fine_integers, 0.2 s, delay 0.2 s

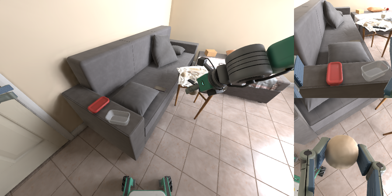R 473 -211 335, 55 15 -82, 26 -97 0, 41. L 410 509 386, 82 -57 -7, -55 -82 19, 116. Base. Head 0 44. Camera 123 1 625, 72 0 -70, 0 -100 0
47321,-21141,33529,-28974,-3843,-9158,4088,41002,50870,38613,19352,-4078,16998,11599,0,0,0,10,7691

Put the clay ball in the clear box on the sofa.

47375,-21050,33536,-28986,-3843,-9143,4001,41064,50970,38538,19350,-4085,17008,11600,2265,11695,-721,7,7691
